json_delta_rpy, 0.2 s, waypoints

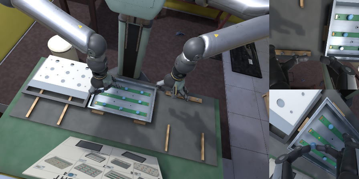R 466 -46 919, 0 1 -100, -71 71 1, 11, tips 0 -17 129, 23 83 143, 0 12 131, -23 87 141. L 397 272 943, 0 0 -100, -2 -100 0, 28, tips 0 24 129, 23 -102 129, 0 -22 131, -23 -101 131. Base. Camera 792 114 1608, -48 -1 -88, -21 97 11

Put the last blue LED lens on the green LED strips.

{"right": {"position": {"x": -7.2, "y": 14.3, "z": -5.5}, "rotation": {"roll": -0.1, "pitch": 0.0, "yaw": -11.2}, "grip": 0.00, "thumb": {"thumb_x": 0.0, "thumb_y": 3.9, "thumb_z": -1.8}, "index": {"index_x": 0.0, "index_y": -0.4, "index_z": 0.2}, "middle": {"middle_x": 0.0, "middle_y": -5.0, "middle_z": -2.9}, "ring": {"ring_x": 0.0, "ring_y": 5.1, "ring_z": -3.8}}, "left": {"position": {"x": 0.5, "y": -0.5, "z": 1.3}, "rotation": {"roll": -0.2, "pitch": 0.1, "yaw": 0.0}, "grip": 0.23, "thumb": {"thumb_x": 0.0, "thumb_y": 0.3, "thumb_z": 0.8}, "index": {"index_x": 0.0, "index_y": 0.0, "index_z": -0.1}, "middle": {"middle_x": 0.0, "middle_y": -0.1, "middle_z": -0.1}, "ring": {"ring_x": 0.0, "ring_y": -2.3, "ring_z": -1.9}}, "base": {"forward": 0.3, "left": -0.4, "turn_left": 0.0}}
